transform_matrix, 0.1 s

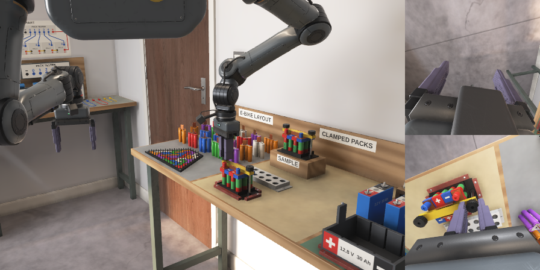R 290 -294 109, 0 0 -100, 97 25 0, 25. L 261 186 184, 0 0 -100, 0 -100 0, 94. Base. Camera -907 2 523, 95 -17 -27, -18 -98 -2
right matrix: -0.253 0.967 -0.001 0.290 0.967 0.253 -0.004 -0.294 -0.003 -0.001 -1.000 0.109; gripper: 0.025
left matrix: 1.000 0.000 0.000 0.261 0.000 -1.000 0.000 0.186 0.000 0.000 -1.000 0.184; gripper: 0.094
base: 0.000 0.000 0.000

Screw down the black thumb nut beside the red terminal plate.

right matrix: -0.312 0.950 0.000 0.291 0.950 0.312 -0.004 -0.293 -0.003 -0.001 -1.000 0.109; gripper: 0.016
left matrix: 1.000 0.000 0.000 0.261 0.000 -1.000 0.000 0.187 0.000 0.000 -1.000 0.185
